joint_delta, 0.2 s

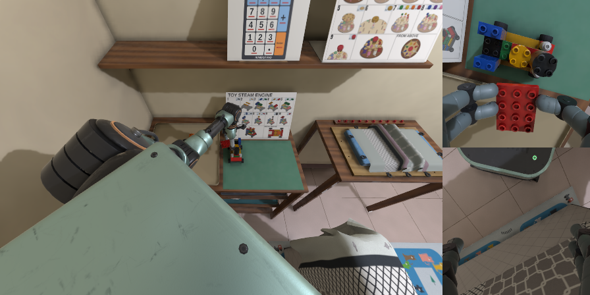R joints -29 11 64 16 -36 -23, 103 -336 685, 0 0 -100, 97 26 0, 126, tips 0 -75 146, 12 74 147, -12 74 147. L joints 21 18 65 17 -88 49, 522 381 940, 0 0 -100, -56 -83 0, 40, tips 0 30 130, 12 -27 131, -12 -27 131. Torso joints 935. Base. Head 44 56. Camera 104 37 1685, 40 39 -83, 69 -72 -1

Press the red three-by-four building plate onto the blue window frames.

R501499500498499501500t500500500i500500500m500500500 L504500494499501498486t500491497i500508497m500508497 B500544447 E499500
